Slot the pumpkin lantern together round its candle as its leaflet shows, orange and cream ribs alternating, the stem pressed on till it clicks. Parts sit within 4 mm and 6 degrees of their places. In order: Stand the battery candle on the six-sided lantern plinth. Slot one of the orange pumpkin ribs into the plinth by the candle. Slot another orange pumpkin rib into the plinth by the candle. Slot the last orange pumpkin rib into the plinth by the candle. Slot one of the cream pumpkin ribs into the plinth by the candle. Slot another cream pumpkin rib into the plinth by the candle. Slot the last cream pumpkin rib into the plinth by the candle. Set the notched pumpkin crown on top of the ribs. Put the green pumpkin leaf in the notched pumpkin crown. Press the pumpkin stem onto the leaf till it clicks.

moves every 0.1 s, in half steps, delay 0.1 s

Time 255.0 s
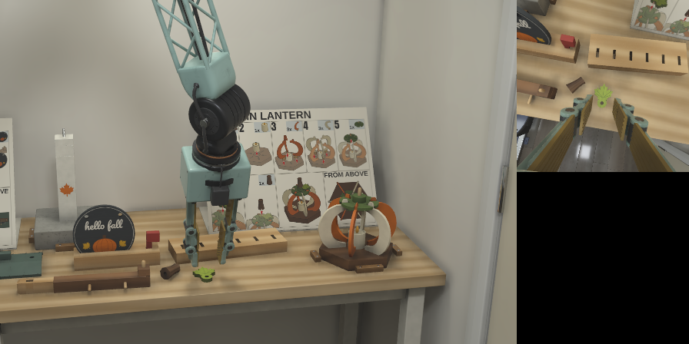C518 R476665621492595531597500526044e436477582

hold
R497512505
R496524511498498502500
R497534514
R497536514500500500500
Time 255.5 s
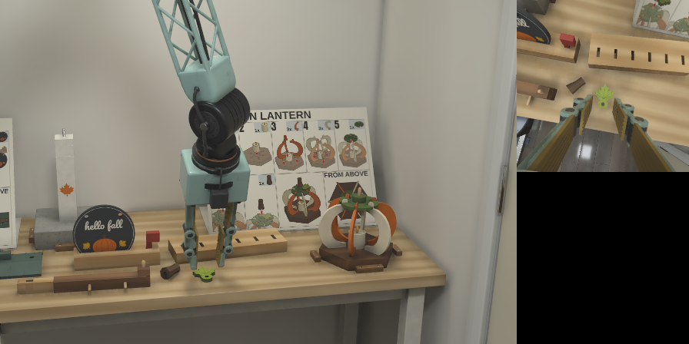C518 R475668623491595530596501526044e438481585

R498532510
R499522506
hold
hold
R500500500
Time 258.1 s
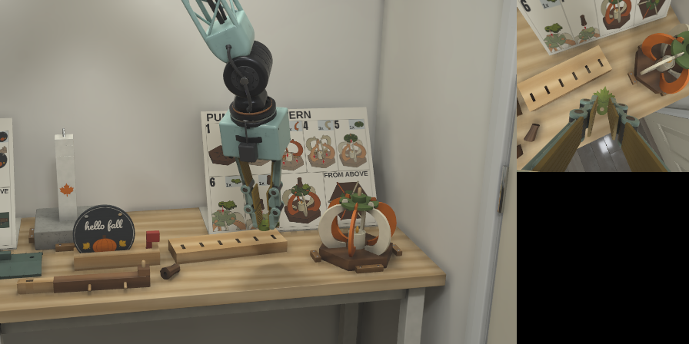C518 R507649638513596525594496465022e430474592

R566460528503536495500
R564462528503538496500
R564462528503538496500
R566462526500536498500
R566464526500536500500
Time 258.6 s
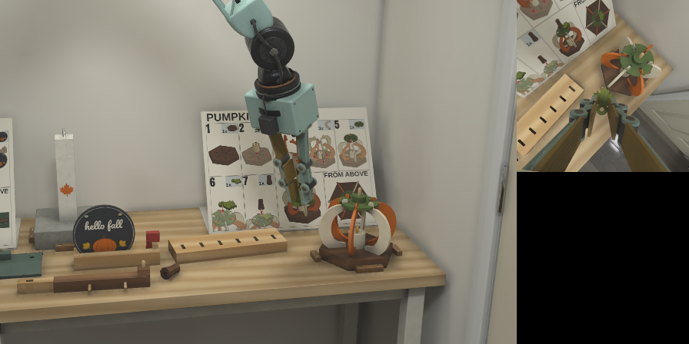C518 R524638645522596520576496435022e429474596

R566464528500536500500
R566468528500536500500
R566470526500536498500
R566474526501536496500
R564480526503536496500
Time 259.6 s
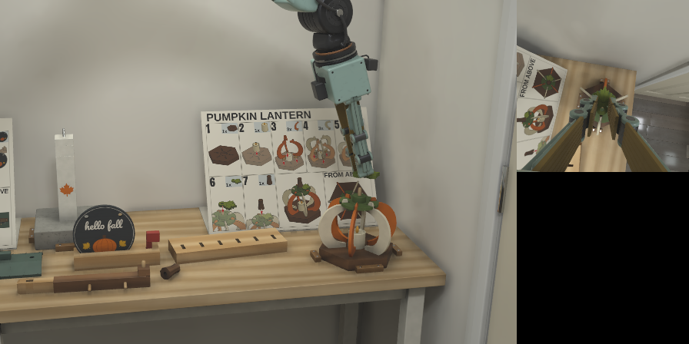C518 R558629659529596506522500402022e438494609

R500520498501500496500
R498510498
hold
R500502500
R500502500
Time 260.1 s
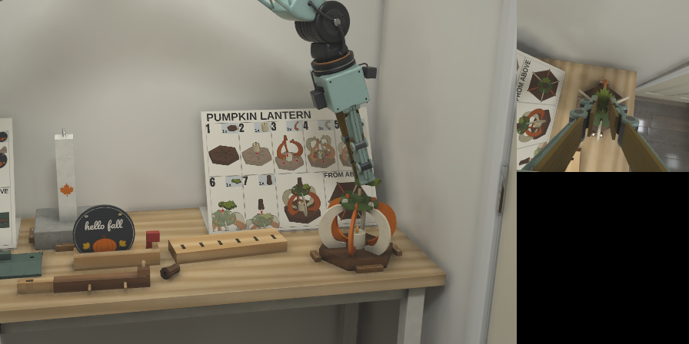C518 R558632659531595506522500402022e439494609

hold
hold
hold
R501502496500500498500
R500504492
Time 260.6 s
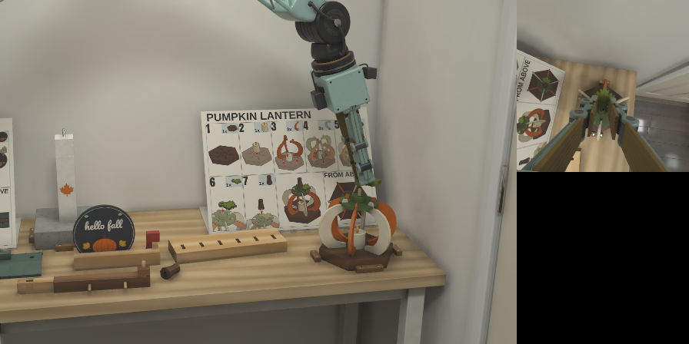C518 R558632659531595506522499402022e439494609

R499506494502500498500
R500510498
R500516500
R500520500
R500520500
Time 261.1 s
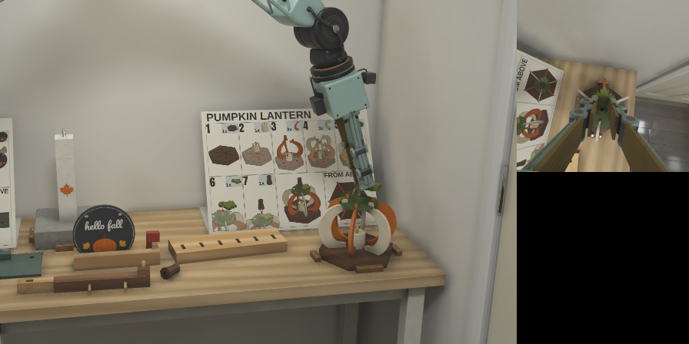C518 R558635658531595507522500402022e439494608

R500518500
R500512500
hold
hold
hold
R500500500500500500516
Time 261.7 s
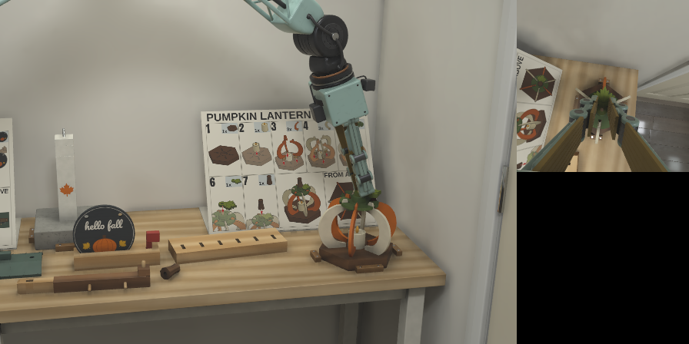C518 R558638658532595507522500402022e440496609

hold
hold
hold
hold
hold
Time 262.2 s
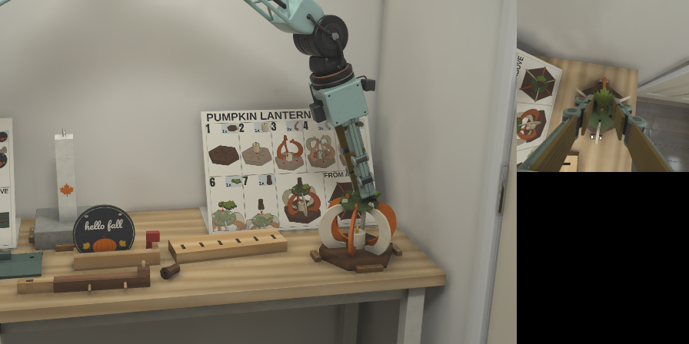C518 R558638658532595507522500402038e440496609

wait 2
R494486499
R484472497498498500508
R457474491493492503500
R427492487487486505500
R408512483483482503500
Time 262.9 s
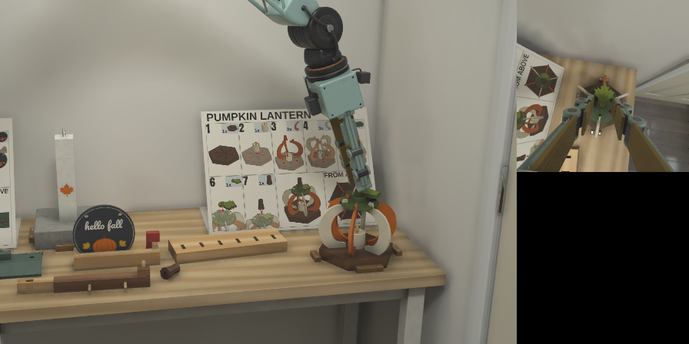C518 R553634657531595506524499403039e437491608

R398522481484478497500
R398530481485476493500
R396532478485476493500
R395532482482478496500
R398532481479478502500
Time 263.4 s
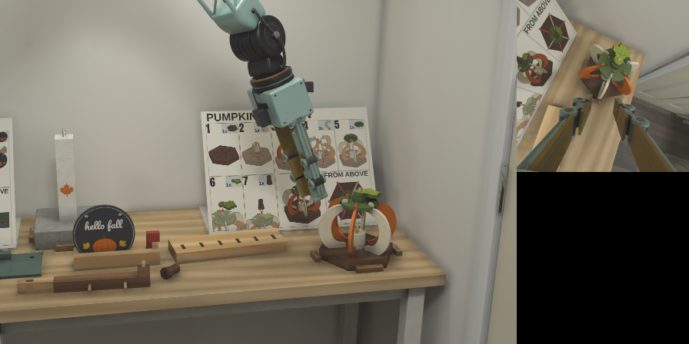C518 R523641651537593501545483413046e422474612

R404534482477480514500
R410532479473484521500
R420530481473486529500
R430526485473488533500
R439524487475490534500
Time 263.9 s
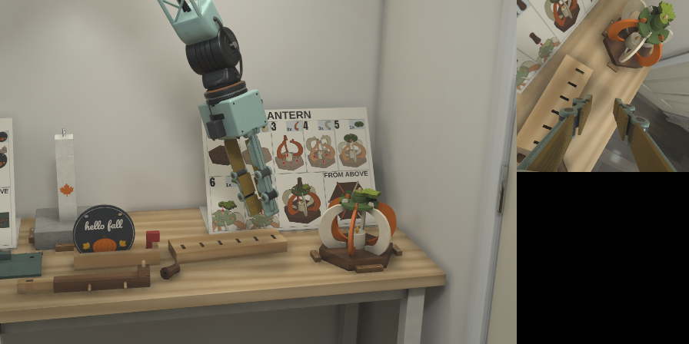C518 R499649646526596487563473427046e418475618

R440522492476492536500
R443520490478494536500
R445522489480492537500
R443522488480492537500
R443522490480492535500
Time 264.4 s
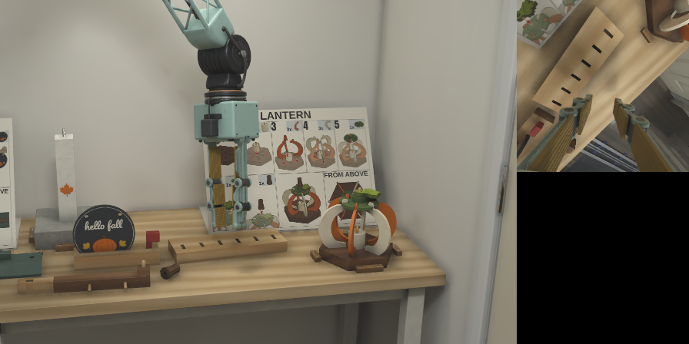C518 R484654643502596471575479437046e421483624

R439524489480492535500
R437524487482492535500
R440528485485492534500
R442526486488492528500
R457524489492494519500
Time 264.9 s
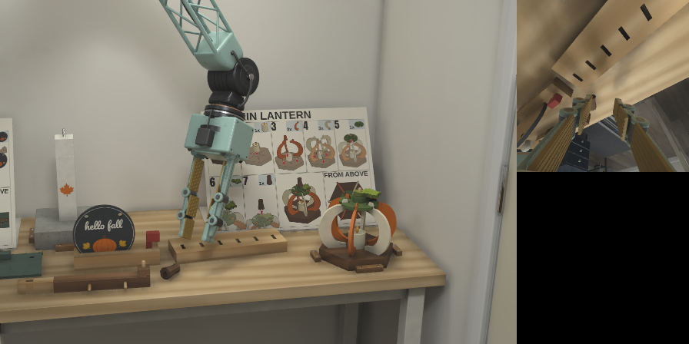C518 R468660639478587455584494447046e426496632

R471520492495496513500
R487510495
hold
hold
hold
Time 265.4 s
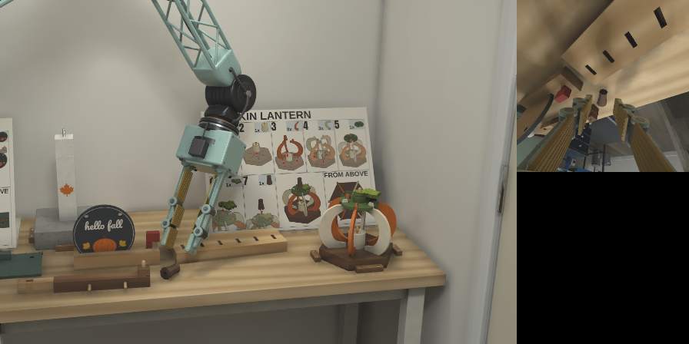C518 R461664637471582451587500450046e428502635

R493514492
R487526485498500500500
R486536479
R486538477
R490530480
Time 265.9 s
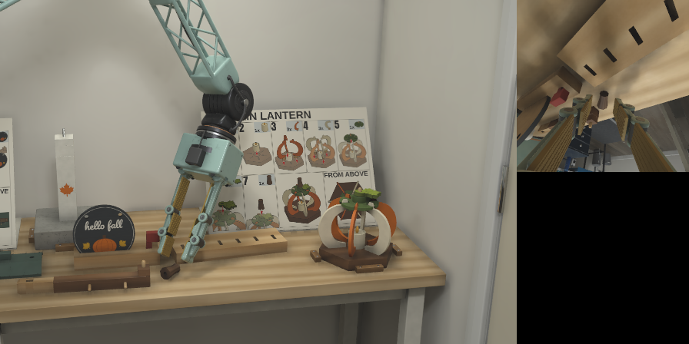C518 R459670633471581450587500450046e429505635

R492520488
R495510495
hold
hold
R500500498500500500460
R500500498500500500460
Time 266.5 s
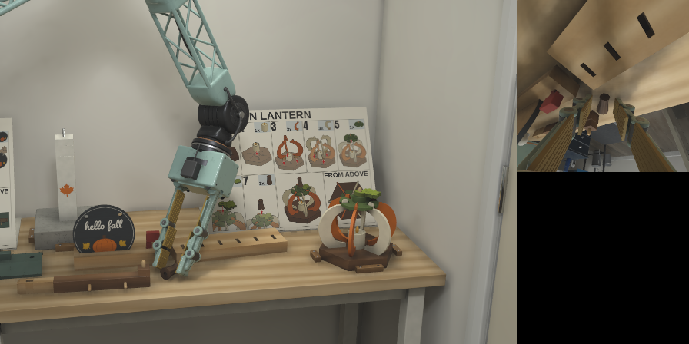C518 R457674631471582450587500450046e430506635

R500500500500500500460
R500500500500500500460
hold
R500500500
hold
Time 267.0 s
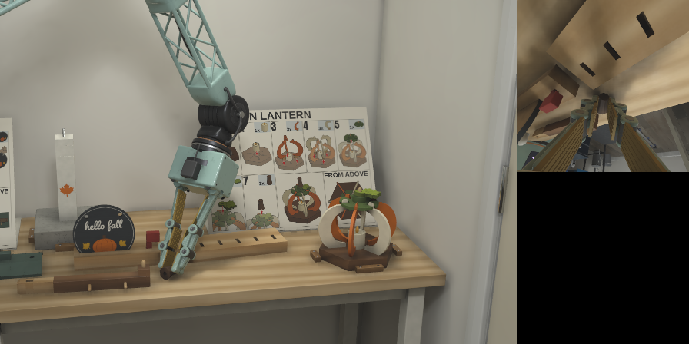C518 R458674631471582450587500450019e430506635

hold
R504486501502500498500
R512470502505500497500
R533456507514500491500
R554452513522502484500
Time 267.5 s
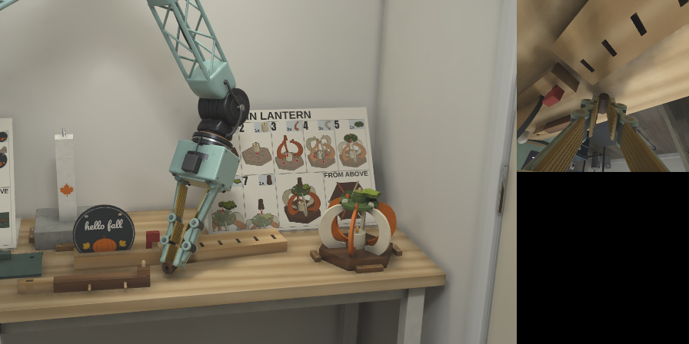C518 R459670631473584452587499450018e429503634

R565450514529502479500
R570450517531500478500
R570450517532500476500
R570454517532502474500
R569456514532502474500
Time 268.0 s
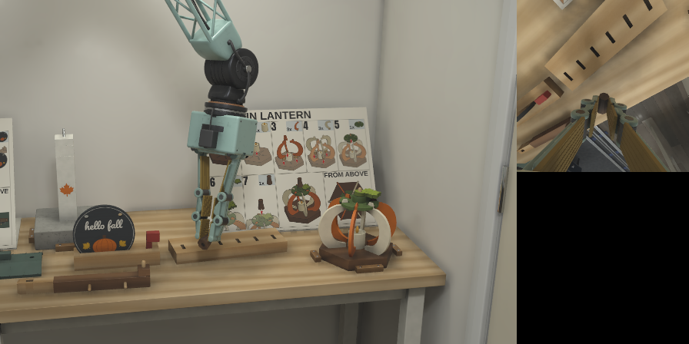C518 R478657635490596476586496449018e425484620

R568456516532500474500
R570454517532500474500
R570454517532500476500
R570454517534500476500
R570456517533502478500
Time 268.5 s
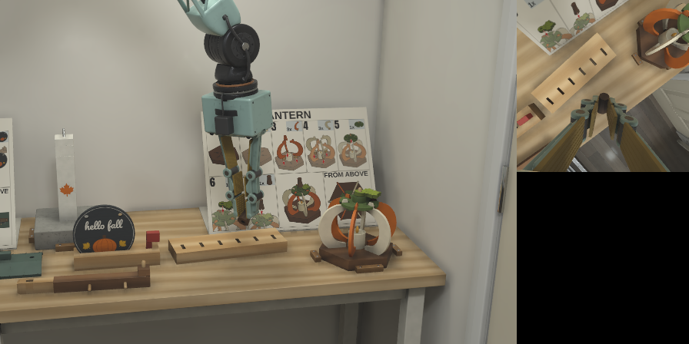C518 R496645640511599503584492447018e421470605

R559462512528502481500
R547470510522500484500
R541474511519500488500
R541476511519500490500
R541478509519500490500
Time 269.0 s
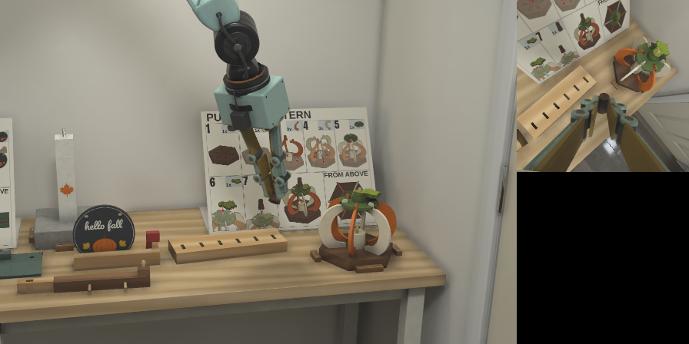C518 R511635643525594524582492444018e420465595

R539478510519500490500
R541476511519500490500
R543478511517500489500
R543478511519500490500
R547476512520500490500
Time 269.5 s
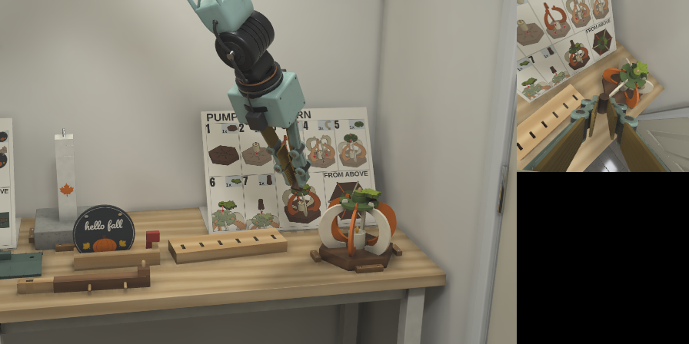C518 R521629646533587537582493443018e423465589

R550476513521500488500
R552476515523500488500
R564474517528500485500
R578474518532500482500
R584484520535498481500
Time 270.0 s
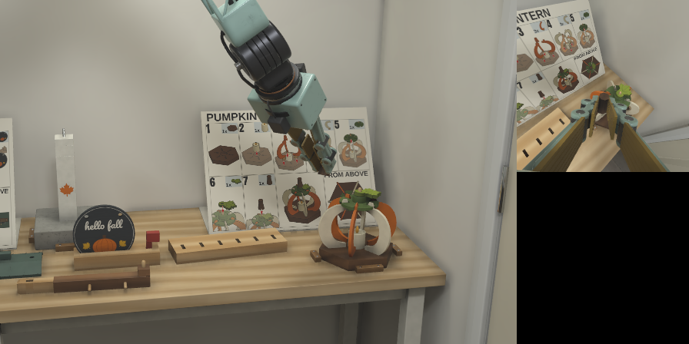C518 R536623649541574553581497441018e428468584

R582498517537500479500
R569524514533500480500
R549546510524502483500
R525550505515502489500
R508538502508502493500
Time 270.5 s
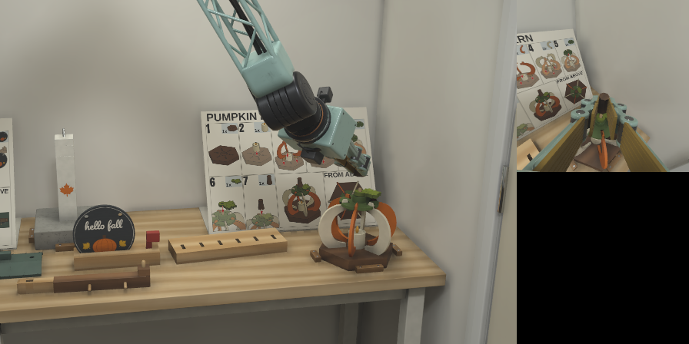C518 R554628653549554568581500442018e443485579

R500520500
R500512502
hold
hold
hold
R498504502500500502500
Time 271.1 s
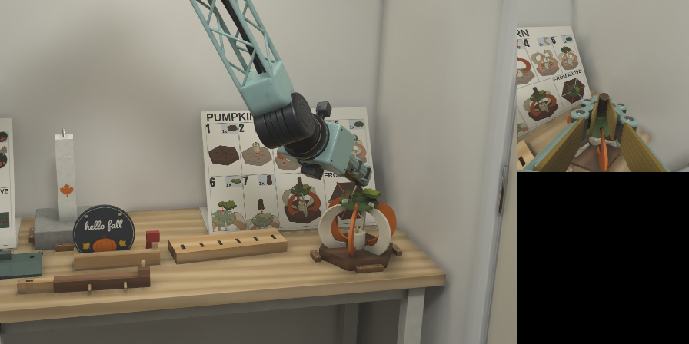C518 R554632653551551569581500441018e447491580

R495506503
R498506502500498500500
R500508500
R500512500
R500514500
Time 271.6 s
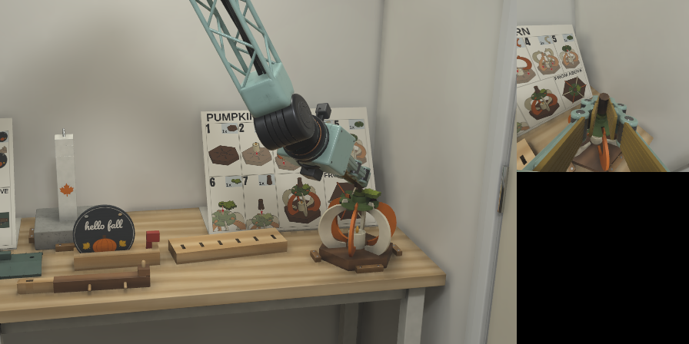C518 R554633654550552569581500442018e447492580

R500514500
R500516500
R500516500
R498518500
hold
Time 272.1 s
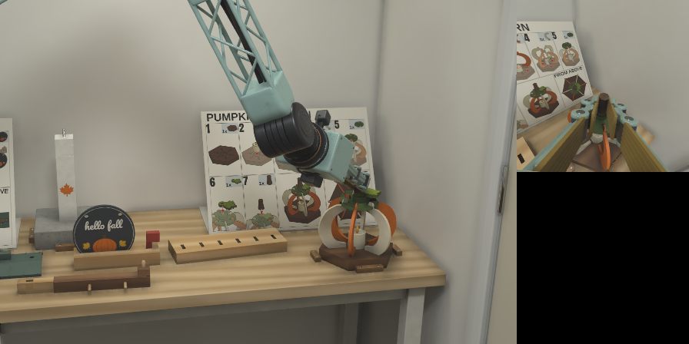C518 R554636654550551570581500442018e449494580

hold
R500516500
hold
hold
R500510500
R500502500
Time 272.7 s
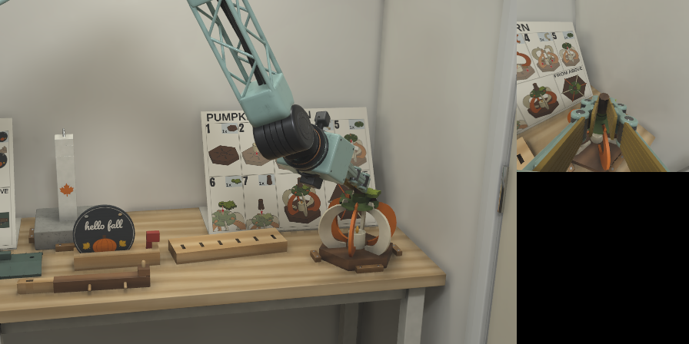C518 R554636654550550570581500442018e449495580

R500498502
R500496502
R500494500
hold
hold
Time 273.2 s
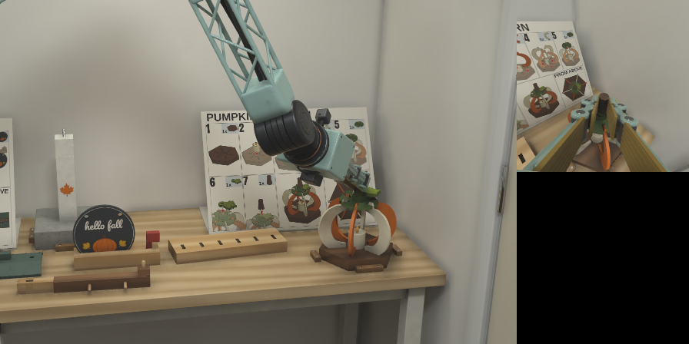C518 R554636654550552570581500442018e448493580

hold
R500504500
R500508500
hold
hold
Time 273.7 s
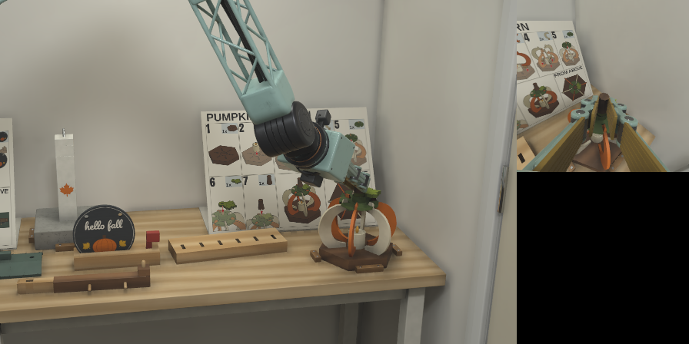C518 R554636654550551570581500442018e448494580

R500502500500500502519
hold
hold
hold
hold
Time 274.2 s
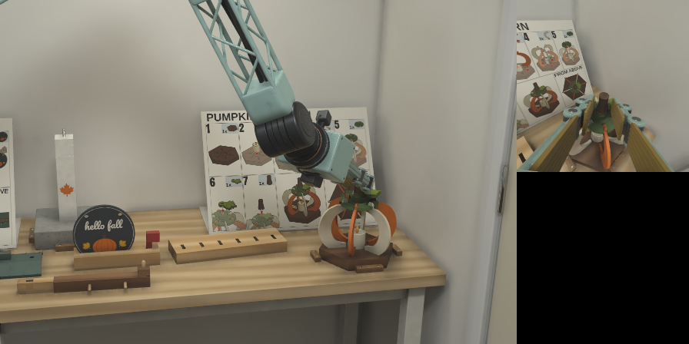C518 R554637654549552570581501442037e449494580

hold
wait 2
R494494491
R486484481
R474468466
R468456457500500500500
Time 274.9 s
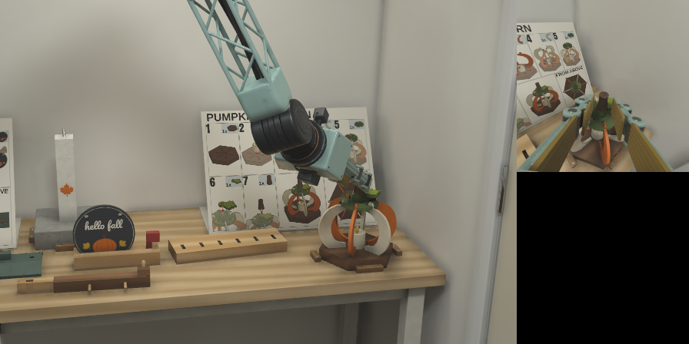C518 R551633650550552569581500441037e446490577

R465440452
R467434454
R473438462
R481444474
R487460485
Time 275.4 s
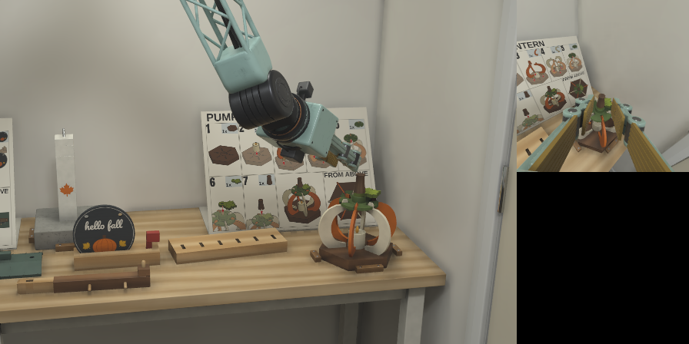C518 R543618639551551569581500441037e438476570

R494472491
R499488496
hold
R500500500
hold
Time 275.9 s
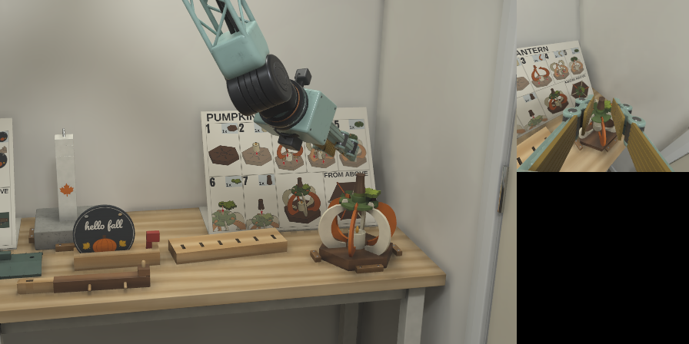C518 R542613637550552569581500442037e434471568

hold
hold
hold
hold
hold
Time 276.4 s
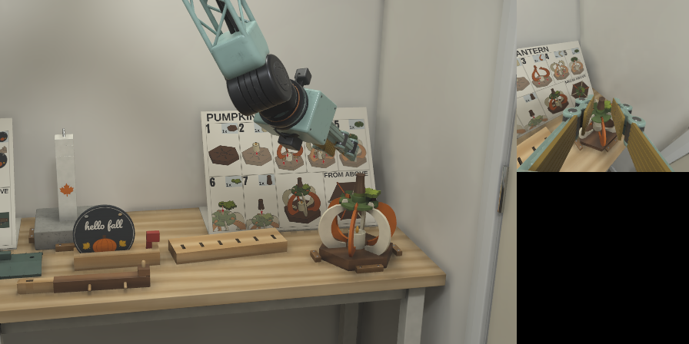C518 R542613637550552570581500442037e434471568

hold
hold
hold
